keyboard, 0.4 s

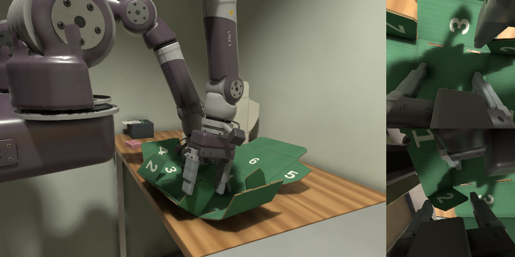R 27 249 564, -19 98 -12, 82 22 53, 77. L 48 304 658, 23 91 -35, -84 0 -54, 94. Base. Camera 323, 0 20 98, 100 -1 0

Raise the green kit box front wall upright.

R> d22 r7 w17 i3 l5 x25
